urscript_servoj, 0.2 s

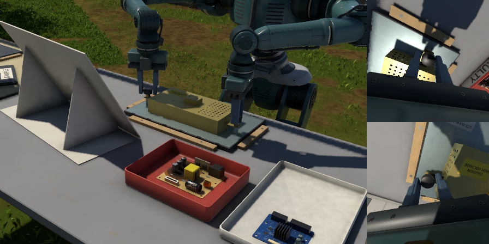R joints 88 33 -92 86 -91 86 -156, 515 -153 63, 0 0 -100, -50 87 0, 32. L joints 92 32 -98 86 -88 84 157, 515 154 64, 0 1 -100, 97 23 0, 29. Torso joints 376. Base. Camera 1392 586 520, -74 -51 -44, -58 81 3
servoj([1.5339, 0.5791, -1.6107, 1.5094, -1.5960, 1.5071, -2.7279]) # right
rq_move(180) # right
servoj([1.6049, 0.5667, -1.7121, 1.5045, -1.5379, 1.4626, 2.7390]) # left
rq_move(187) # left
set_torso([0.376])
set_base([0.000, 0.000, 0.0000])

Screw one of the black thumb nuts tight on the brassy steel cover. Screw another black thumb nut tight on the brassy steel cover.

servoj([1.5340, 0.5797, -1.6107, 1.5107, -1.5960, 1.5070, -2.7276]) # right
rq_move(255) # right
servoj([1.6052, 0.5674, -1.7120, 1.5055, -1.5378, 1.4627, 2.7398]) # left
rq_move(254) # left
set_base([0.000, 0.000, -0.0001])
